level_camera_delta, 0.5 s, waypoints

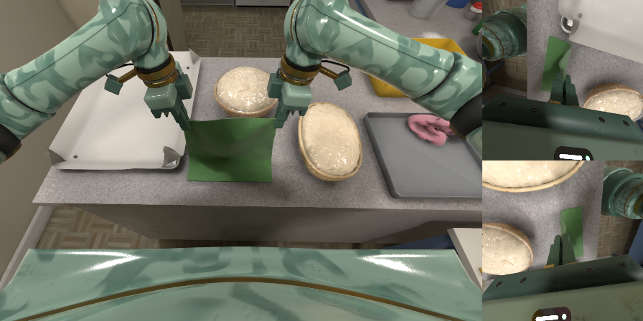R 89 370 319, -11 99 -6, 2 -6 -100, 3. L -131 370 314, 14 99 -6, -2 7 100, 3. Base. Head 0 60. Camera 549, 0 87 50, 100 0 0

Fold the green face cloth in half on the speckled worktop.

R500545545506499500497 L500545545500500500498 B500500500
